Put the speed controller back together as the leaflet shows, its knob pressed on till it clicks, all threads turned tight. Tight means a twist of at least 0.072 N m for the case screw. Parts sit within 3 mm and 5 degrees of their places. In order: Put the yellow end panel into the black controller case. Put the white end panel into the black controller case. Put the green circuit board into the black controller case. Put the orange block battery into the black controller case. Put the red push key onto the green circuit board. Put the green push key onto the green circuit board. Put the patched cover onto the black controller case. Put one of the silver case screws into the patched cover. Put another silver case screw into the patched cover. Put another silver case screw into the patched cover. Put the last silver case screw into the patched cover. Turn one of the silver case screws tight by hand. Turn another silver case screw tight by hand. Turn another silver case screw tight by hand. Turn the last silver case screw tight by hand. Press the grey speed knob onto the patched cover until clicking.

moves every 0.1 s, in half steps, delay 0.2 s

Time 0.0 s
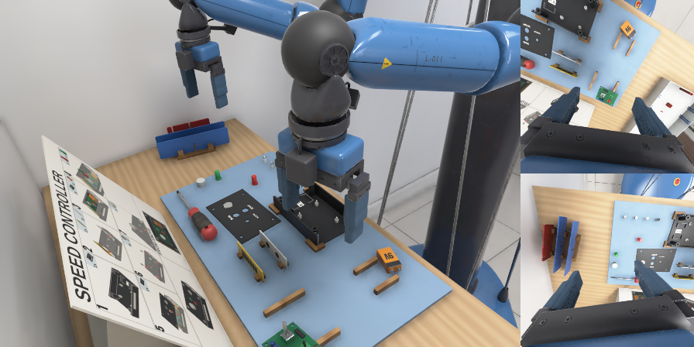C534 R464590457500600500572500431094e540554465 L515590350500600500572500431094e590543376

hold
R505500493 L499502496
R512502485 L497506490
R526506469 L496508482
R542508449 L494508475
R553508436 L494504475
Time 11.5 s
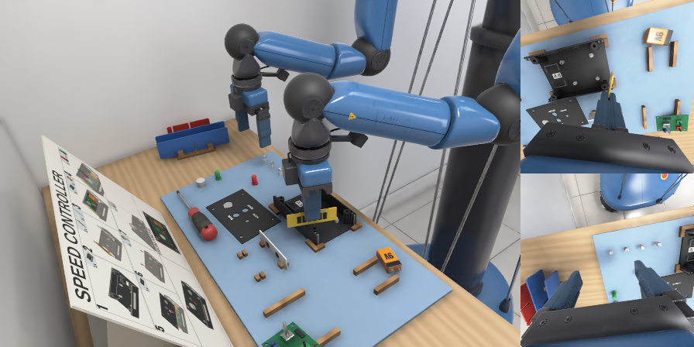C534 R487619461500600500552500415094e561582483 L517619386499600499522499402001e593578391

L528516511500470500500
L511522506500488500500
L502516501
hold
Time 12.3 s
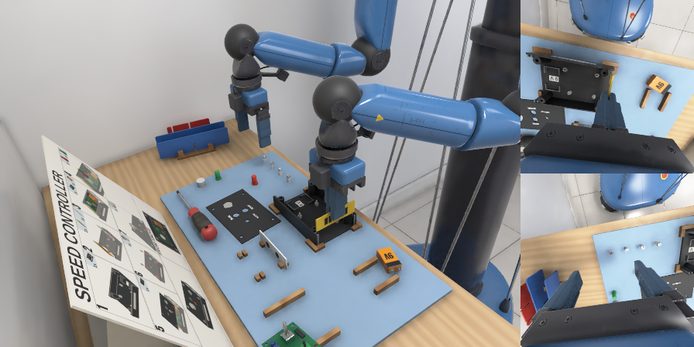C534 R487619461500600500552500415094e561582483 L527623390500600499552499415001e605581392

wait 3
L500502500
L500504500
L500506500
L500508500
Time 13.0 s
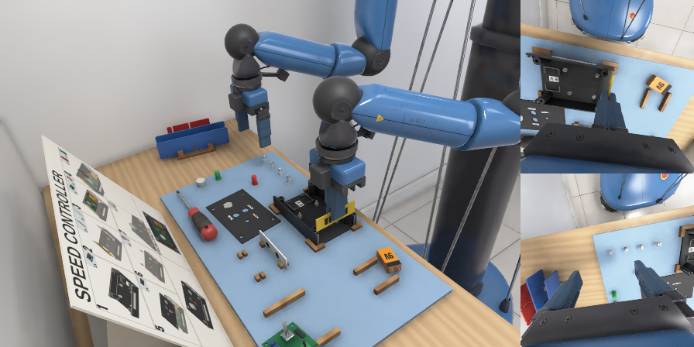C534 R487619461500600500552500415094e561582483 L527624390500600499552500415001e605581392

L500508500
L500510500
L500510500
L500510500
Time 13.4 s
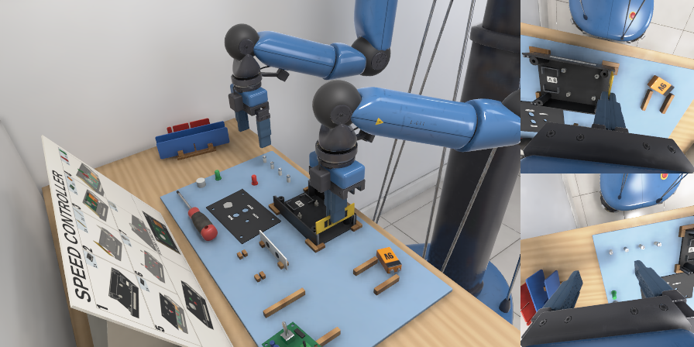C534 R487619461500600500552500415094e561582483 L527626390500600499552499415001e605581392

L500510500
L502510501
L502510501
L500510500
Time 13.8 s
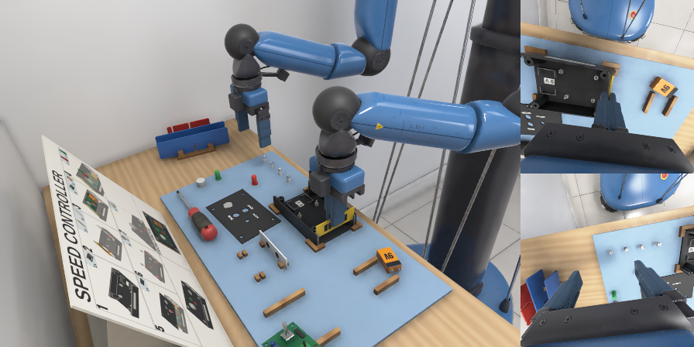C534 R487619461500600500552500415094e561582483 L527628390500600499552499415001e606581392

L500508500
L500508500
L500510500
L500510500
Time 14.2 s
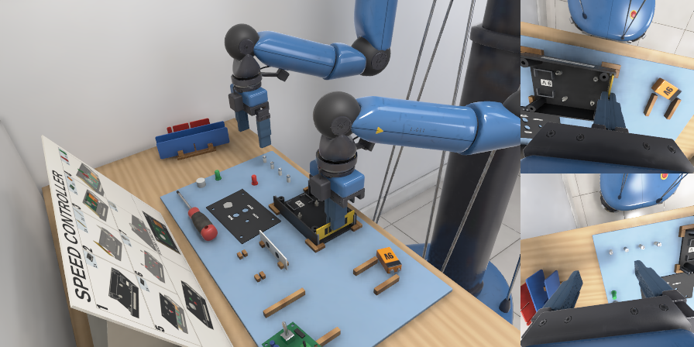C534 R487619461500600500552500415094e561582483 L527630390500600499552500415001e606581392

L500508500
hold
hold
L500500500
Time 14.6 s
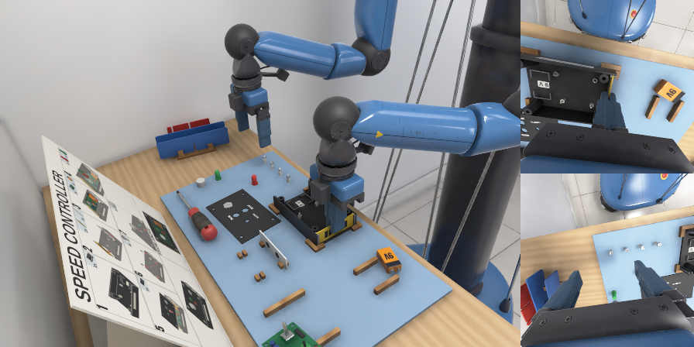C534 R487619461500600500552500415094e561582483 L527632390500600499552499415001e606581392

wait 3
R500498500500500500460 L500500500500500500529
R500498500500500500460
R500500500500500500460
R500500500500500500460
R502500501500500500460
R502500501500500500468
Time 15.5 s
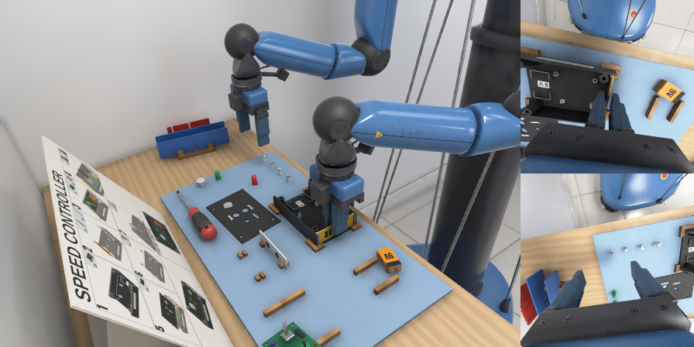C534 R487619461500600500552500415074e561582483 L527632390500600500552499415020e606581392

hold
hold
hold
hold
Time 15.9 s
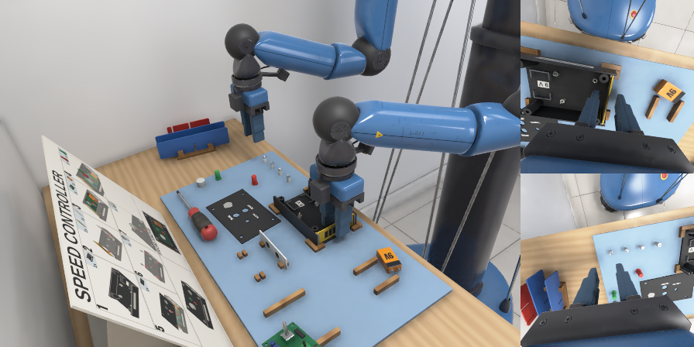C534 R488619461500600500552500415027e561582483 L527632390500600500552499415030e606581392

R501498494500504500500 L500494500
R502500479500512500500 L500480500
R505500457500524500500 L502462496
R508502430500540500500 L508446489
R510502408500552500500 L520446475
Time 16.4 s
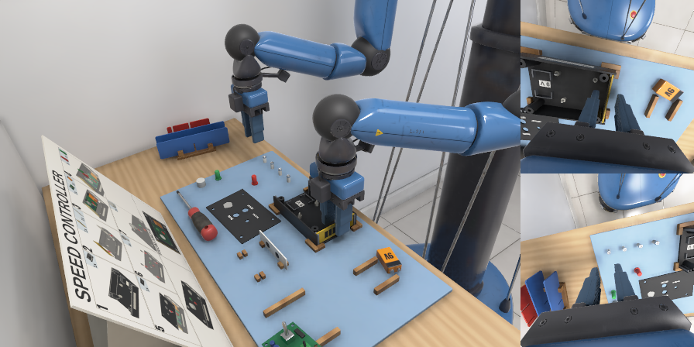C534 R488619459500600500549500413027e561582483 L527630390500600499552500415030e606581392

R513502396500556500500 L532466456
R513502391498560499500 L545484438
R511502390497562501500 L557492424
R513502391499560502500 L562496417
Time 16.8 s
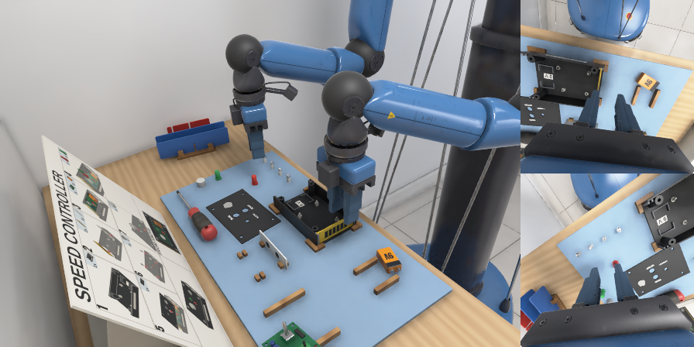C534 R490619440500600501515501401027e556581479 L531620384500600500552500415030e608581391

R513502391498560499500 L563498416
R511500390498562499500 L561498419
R511502390497562501500 L554498429
R512502393497560501500 L542498443
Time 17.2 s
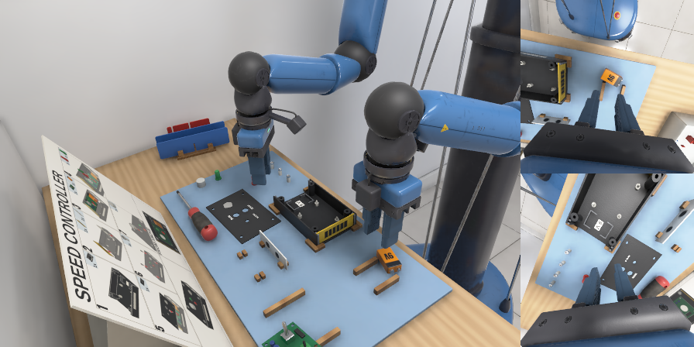C534 R492620416500600501468501405027e548579470 L544619366500600500552500415030e616582391

R512502397498556499500 L528498460
R510504408498552499500 L517500477
R506512424499542502500
R504520446499530502500 L503500499500500500500
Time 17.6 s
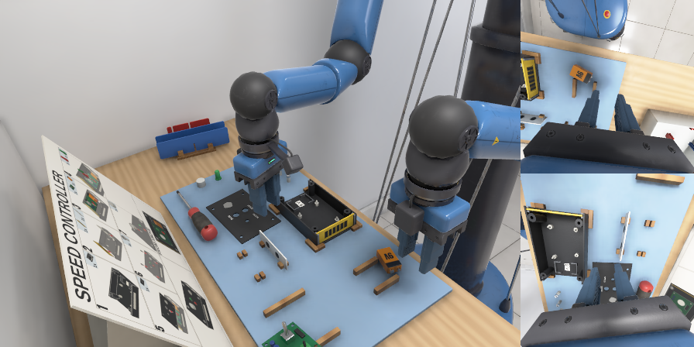C534 R495621393500600501430501429027e542574455 L553618353500600500552500415030e619582392

R503522472498516499500
R500520491498506499500
hold
hold
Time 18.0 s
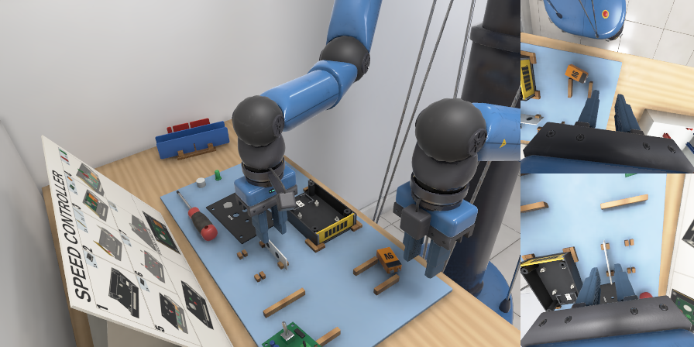C534 R496625380500600501415501447027e539570447 L554618352500600500552500415030e620582392

R500500500
hold
hold
R500506500
R500516500
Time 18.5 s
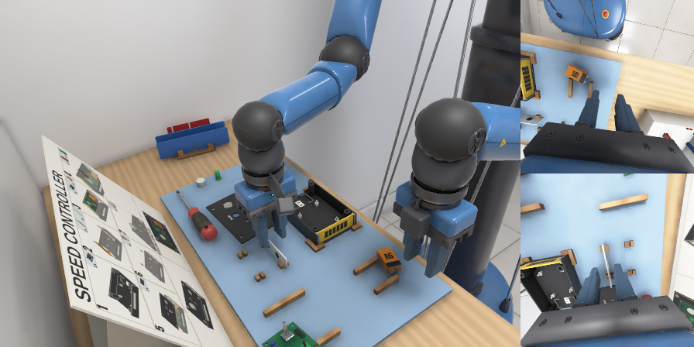C534 R496626380500600500415500448027e539570447 L554618352500600500552500415030e620582392

R500524500
R500526500
R500522500
R500514500
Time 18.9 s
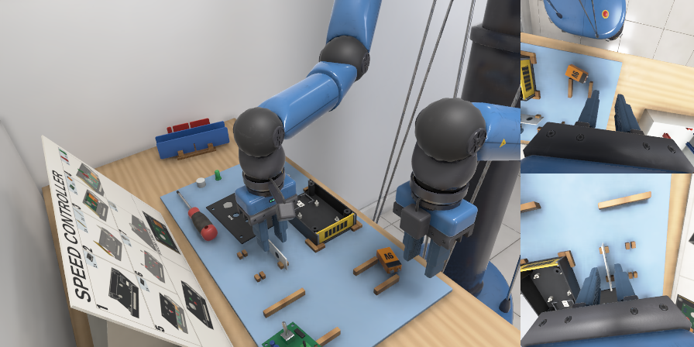C534 R496630380500600500415500448027e539570447 L554618352500600500552500415030e620582392

R500506500
hold
hold
R502500501499500502472
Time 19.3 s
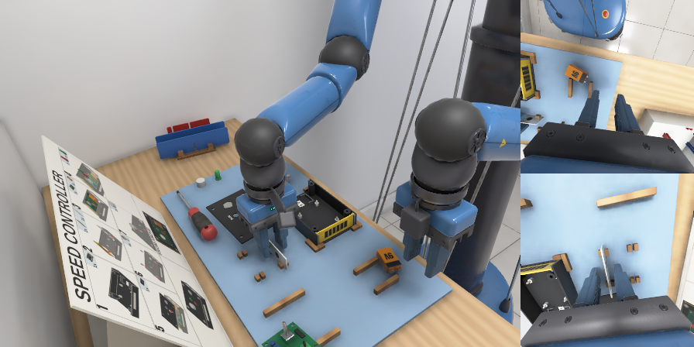C534 R496633380500600500415500448027e539570447 L554618352500600500552500415030e620582392

hold
hold
R500498500
hold
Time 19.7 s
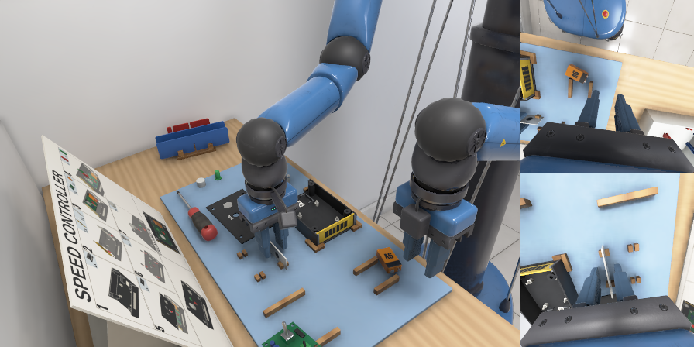C534 R496633380500600500415500448019e540570447 L554618352500600500552500415030e620582392

hold
R500496500
R500484500
R500470500500496500500
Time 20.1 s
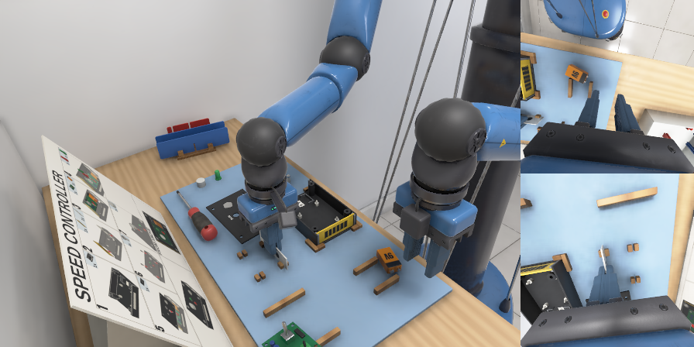C534 R496633380500600500415500448001e540570447 L554618352500600500552500415030e620582392

R502452505500480500500
R504440514500464500500
R510454532500450500500
R516476551501440498500
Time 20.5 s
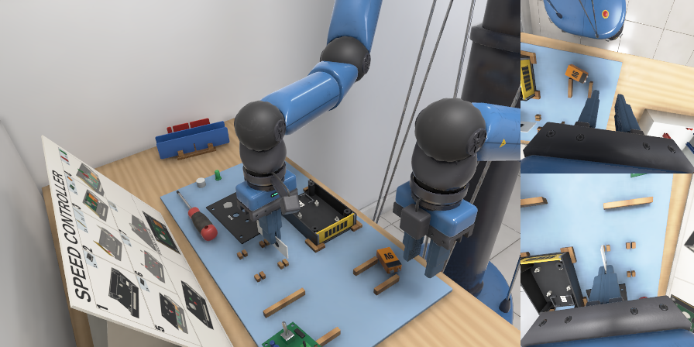C534 R496625381499600500421499439001e540571447 L554618352500600500552500415030e620582392

R521490568501428498500
R525498577500420500500
R526502584500416500500
R526500584502414501500
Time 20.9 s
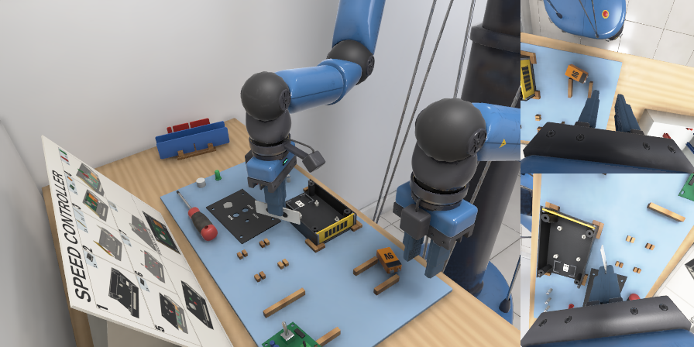C534 R500619393500600499459499409001e544575456 L554618352500600500552500415030e620582392

R525500581502416501500
R524502578503422499500
R520504565501436498500
R514508546500452500500
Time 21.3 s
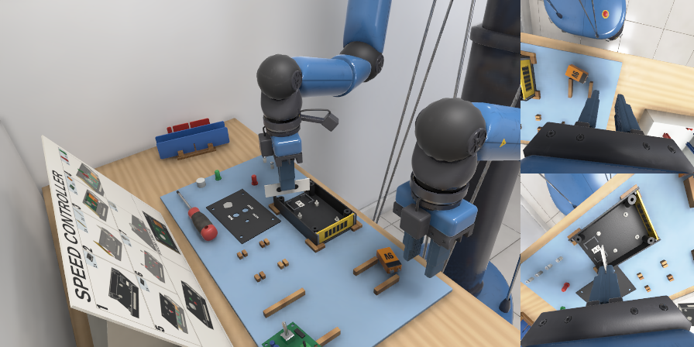C534 R506620411500600499522499403001e553580470 L554618352500600500552500415030e619582392

R508516527502470501500
R503522511
R501514503
hold
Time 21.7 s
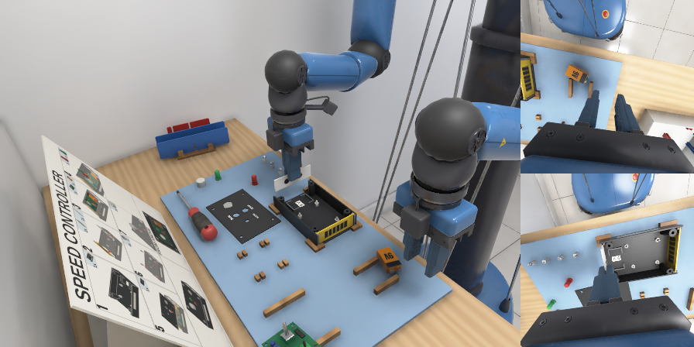C534 R509622420500600500551500414001e559582479 L554618352500600500552500415030e620582392

R500500500500500500500
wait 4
R501500498500498500500
hold
R500502500
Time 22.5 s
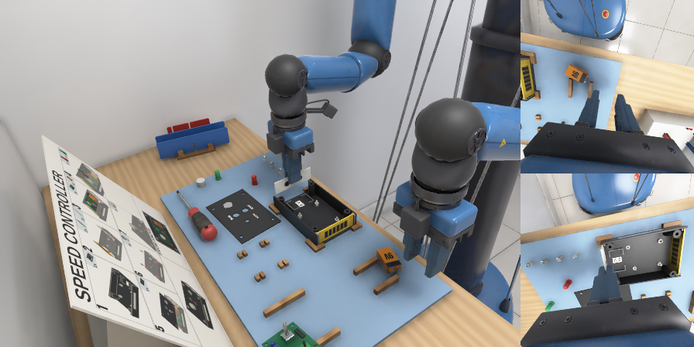C534 R509623420500600500551500414001e559582479 L554618352500600500552500415030e620582392

R500504500
R500506500
R500508500
R500508500
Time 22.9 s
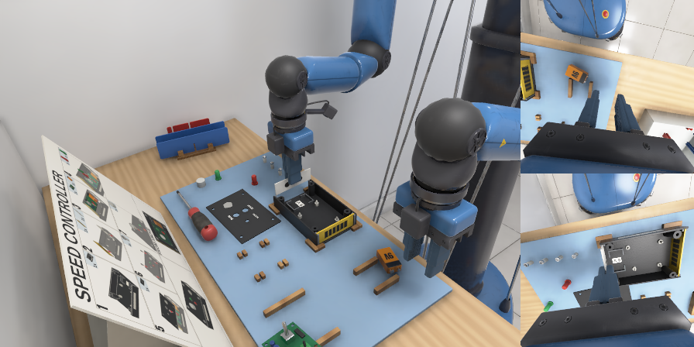C534 R509624420500600500552500415001e559582479 L554618352500600500552500415030e620582392

R500500500
hold
hold
hold
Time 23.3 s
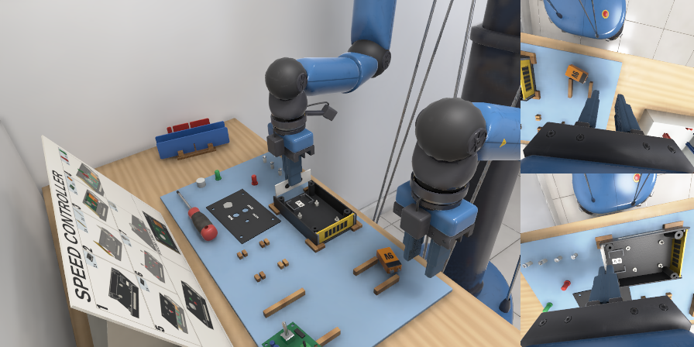C534 R509625420500600500552500415001e559582479 L554618352500600500552500415030e620582392

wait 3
R500498500
hold
R500498500
hold
R498502499
R498506499
R500508500
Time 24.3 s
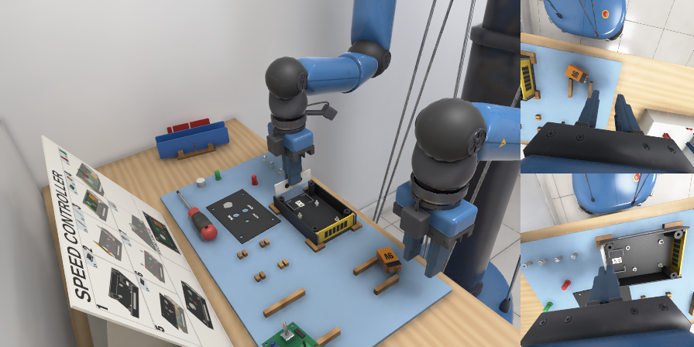C534 R509624420500600500552500415001e559582479 L554618352500600500552500415030e620582392

R502510501
R502510501
R500510500
R500510500
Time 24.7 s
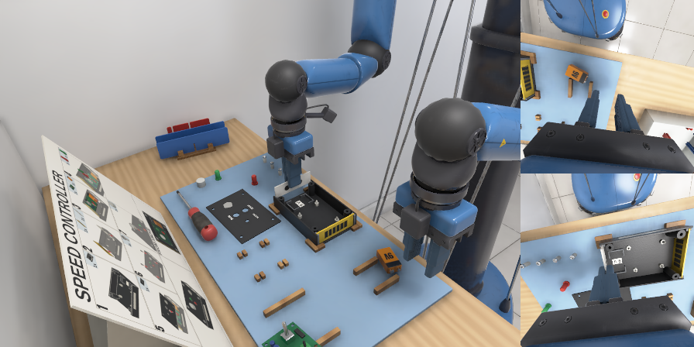C534 R508626420500600500552500415001e560582479 L554618352500600500552500415030e620582392

R500510500
R500510500
R500510500
R500510500
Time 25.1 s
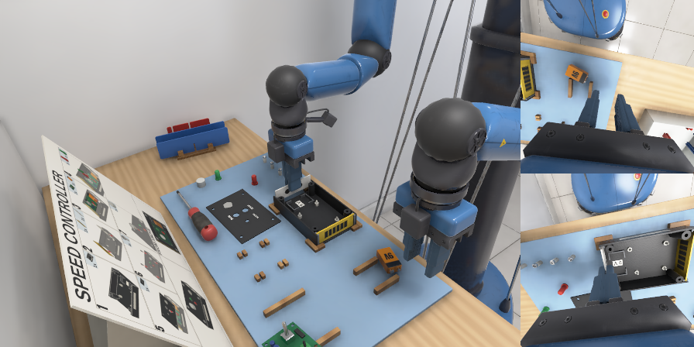C534 R508629420500600500552500415001e560582480 L554618352500600500552500415030e620582392

R500510500
R500510500
R500510500
hold
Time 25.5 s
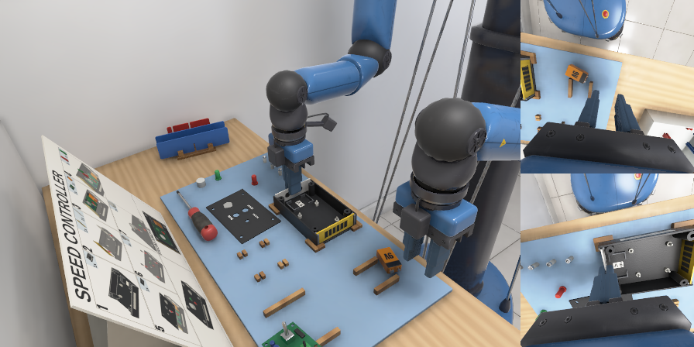C534 R508631420500600500552500415001e560582480 L554618352500600500552500415030e620582392

hold
R502502501500500500529 L500500500500500500494
hold
hold
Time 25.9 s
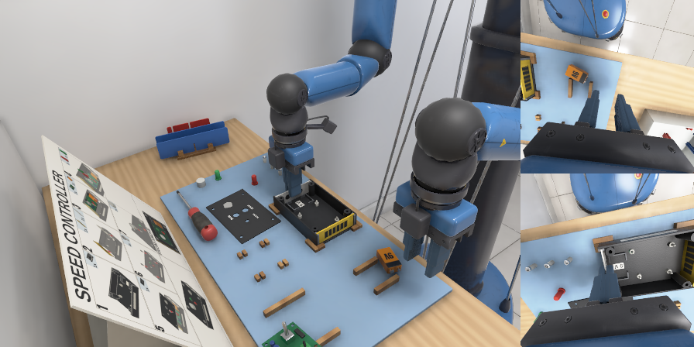C534 R508632420500600500552500415001e560582480 L554618352500600500552500415030e620582392

hold
hold
hold
R498496499
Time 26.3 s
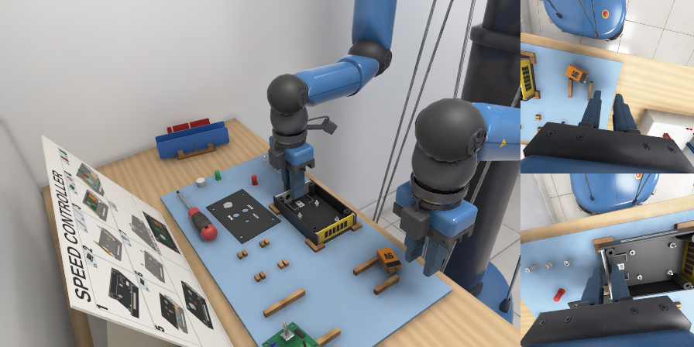C534 R509633420500600500552500415025e560582480 L554618352500600500552500415024e620582392

R498484499 L490500497498506499500
R499468502 L474500493498514499500
R494452511 L452500488496526495500
R489444521 L431502481494536494500
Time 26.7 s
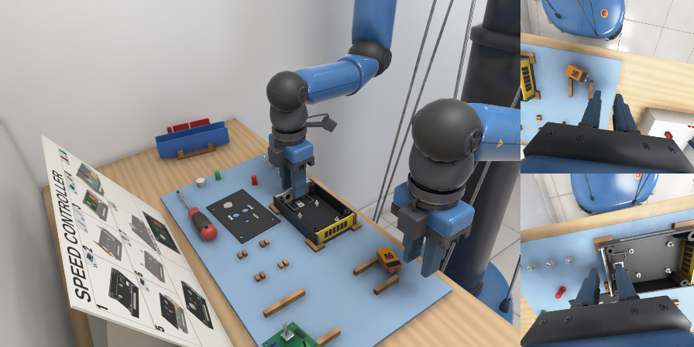C534 R508630420500600500552500415030e560582480 L552619352500600499549499413024e619582392

R479456539 L417502476493544492500
R469476558 L411502475493548492500
R460490579 L407502475494550490500
R455496589 L408502476494550490500
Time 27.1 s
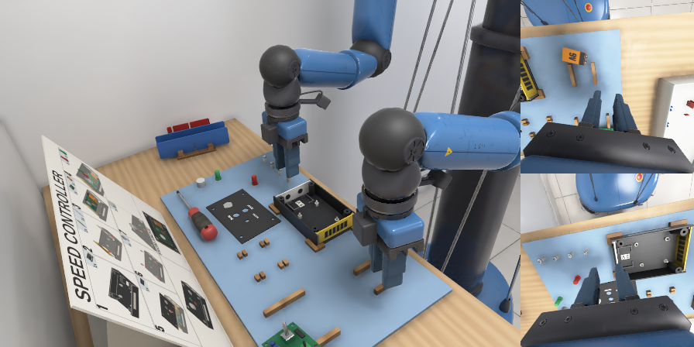C534 R505620426500600499552500415030e560582480 L537619348505600494521493403024e606581385

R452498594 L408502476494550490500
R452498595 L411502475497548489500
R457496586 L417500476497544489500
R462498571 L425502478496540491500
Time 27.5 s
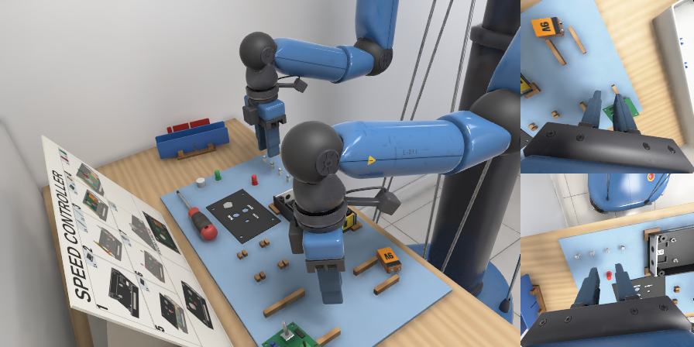C534 R495619446500600499552499415030e562582483 L516620342510599487483489402024e586574379

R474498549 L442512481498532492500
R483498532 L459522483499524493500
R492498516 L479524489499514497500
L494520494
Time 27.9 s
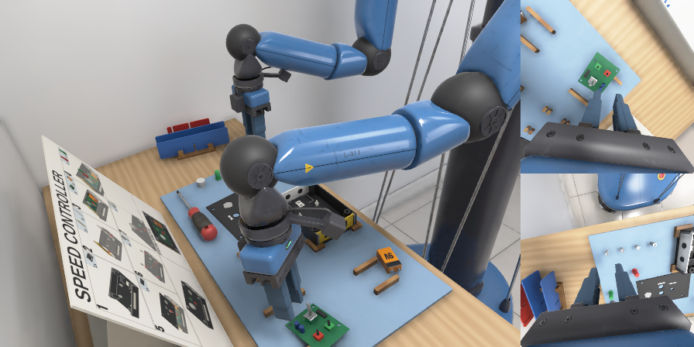C534 R488618460500600499552499415030e561582484 L501622338514597482455490411024e570565375

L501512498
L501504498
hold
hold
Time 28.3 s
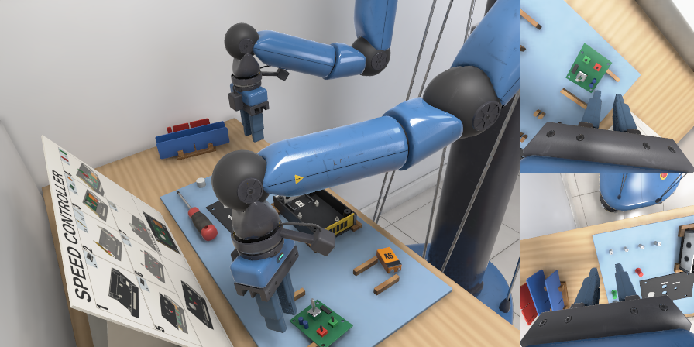C534 R487618461500600500552500415030e561582483 L499626337514597482452490413024e566562374

hold
L510498507
L522498518501500503500
R502500501 L536496530
L544496537503500504500
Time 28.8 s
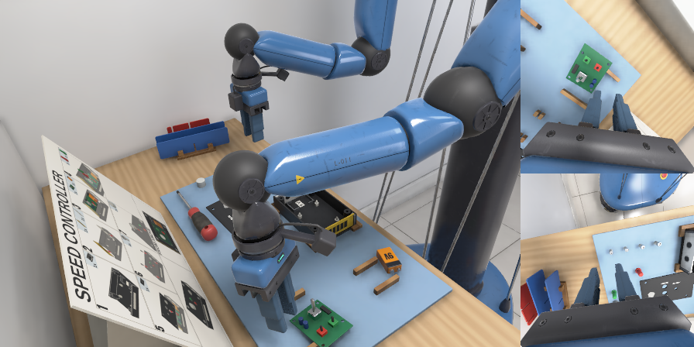C534 R487618461500600500552500415030e561582483 L500626337514597482452490413024e567563374

L541498533503500504500
L532502524501500503500
L518514512
L510526503502500501500
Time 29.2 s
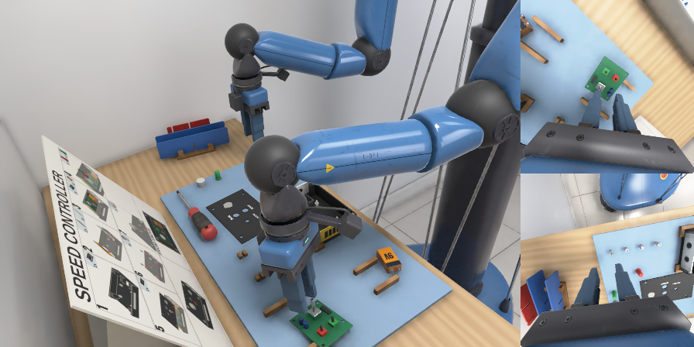C534 R488618461500600500552500415030e561582483 L508625344511598483452490413024e578571379

L504526497
L503520495
L502510496
hold
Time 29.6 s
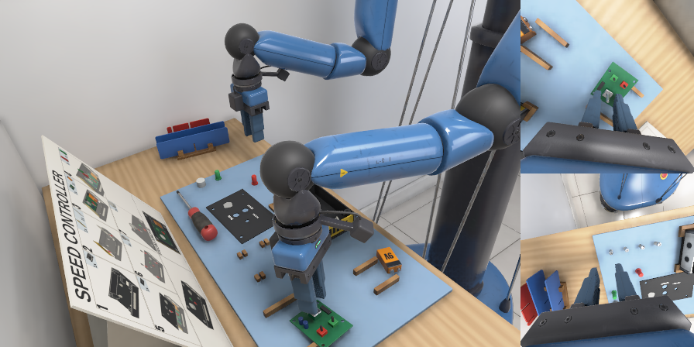C534 R487618461500600500552500415030e561582483 L511629346510598483452490413024e582573380

hold
L502500501500500500476
hold
L500500500
hold
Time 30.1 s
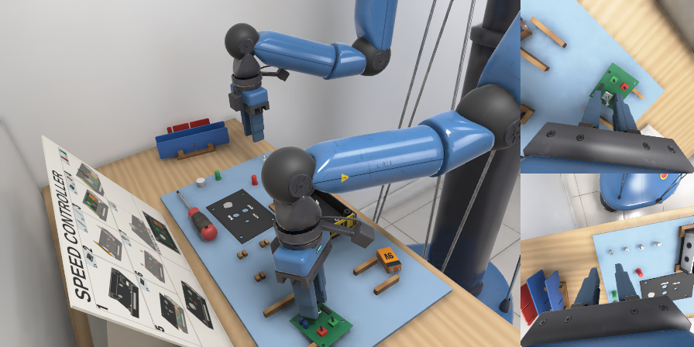C534 R488618461500600500552500415030e561582483 L512631345510598484452490413024e582573380

hold
hold
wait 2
L500496500
L500486500
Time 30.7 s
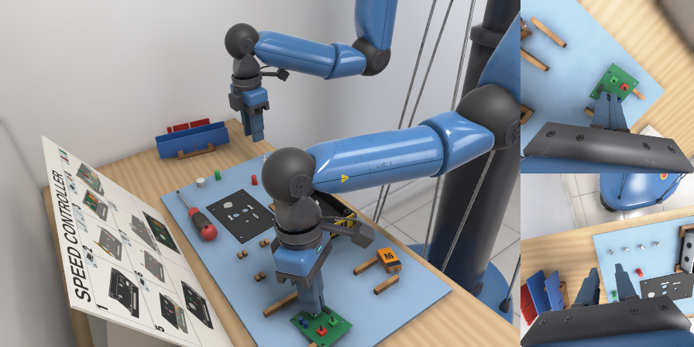C534 R487618461500600500552500415030e561582483 L512631345510598484452490413004e582573380

L499472502503496504500
L500458504507484508500
L500450509512472511500
L501458519510458510500
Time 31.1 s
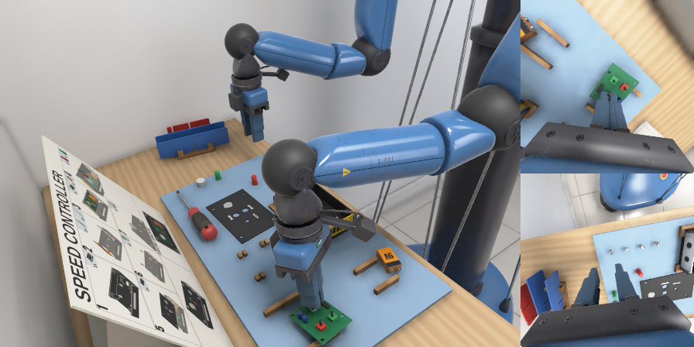C534 R487619461500600500552500415030e561582483 L511627345508599485455491411004e582573380

L504474531507446508500
L506488540503436506500
L508494545499430506500
L508498549499424506500
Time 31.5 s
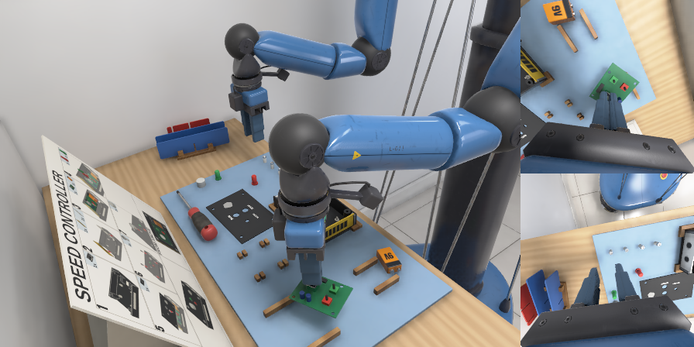C534 R488618461500600500552500415030e561582483 L512619350504600494489494401004e584573380

L509500552500418504500
L509500552500416504500
L509500555502416505500
L508500554502416505500
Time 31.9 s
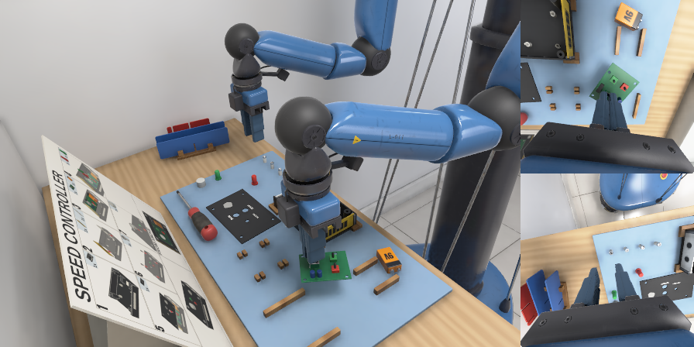C534 R488618461500600500552500415030e561582483 L514619361503600495548494412004e587575384

L509500552500416504500
L509500552501416503500
L509500552503416504500
L509500552501416503500
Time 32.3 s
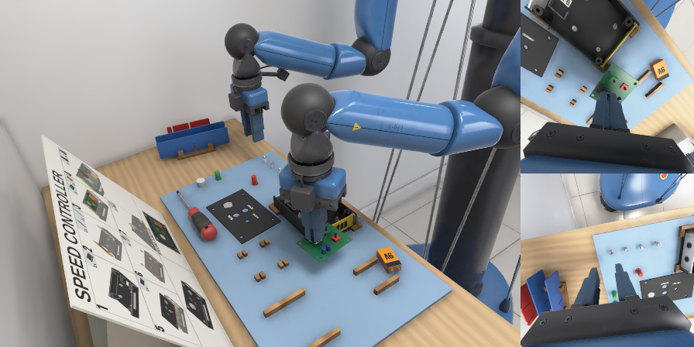C534 R487618461500600500552500415030e561582483 L516619373502600496591497459004e591577387

L508498554501416503500
L509498555501416503500
L510500553501416503500
L509500550503420504500
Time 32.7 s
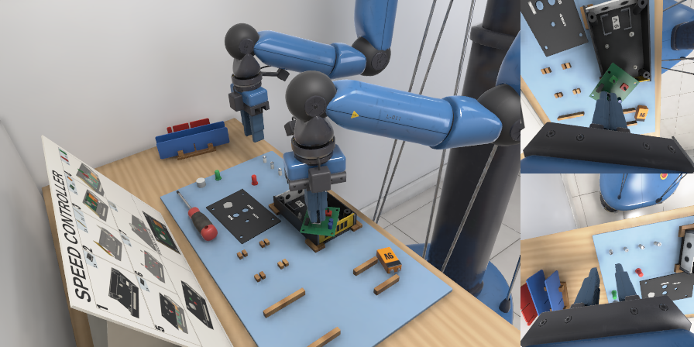C534 R487618461500600500552500415030e561582483 L517619385501600498598499521004e594578391

L507500547504426502500
L505504537502440501500
L504508527500456500500
L503514515502474501500
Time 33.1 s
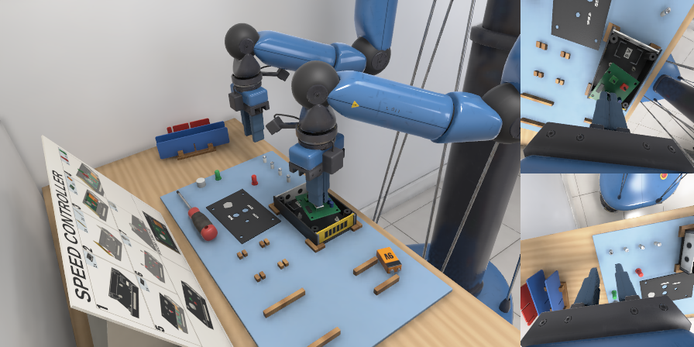C534 R488618461500600500552500415030e561582483 L519619396500600500570500572004e597579393

L502518505502490501500
L502512501
hold
hold
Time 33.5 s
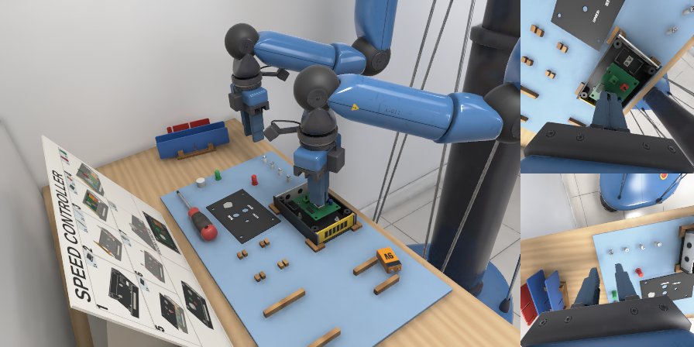C534 R487618461500600500552500415030e561582483 L520622399500600500557500582004e598579394

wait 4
L500500500500498500500
hold
L500502500
L500506500
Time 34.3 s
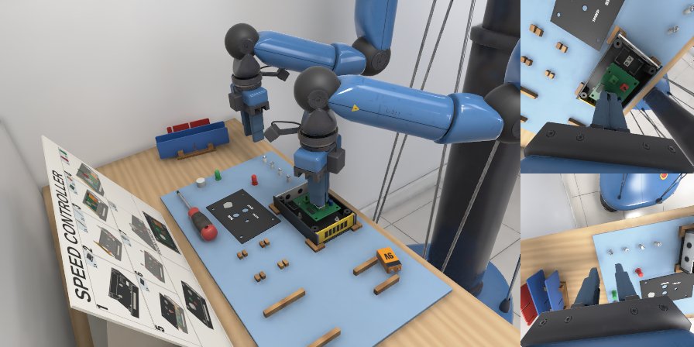C534 R488618461500600500552500415030e561582483 L520622399500600500556500583004e598579394

L500508500
L500508500
L500510500
L500510500
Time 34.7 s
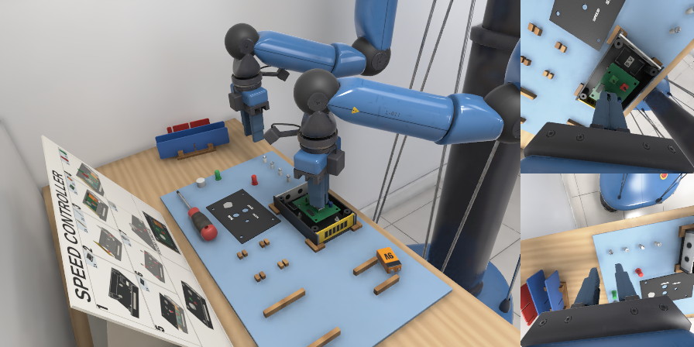C534 R487618461500600500552500415030e561582483 L520623399500600500556500583004e598579394

L500510500
L500510500
L502508501
L502508501
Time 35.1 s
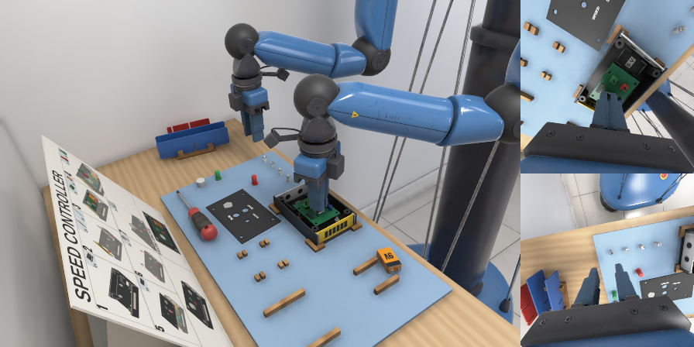C534 R487618461500600500552500415030e561582483 L520626399500600500556500583004e599579394

L500510500
L500510500
L500508500
L500510500
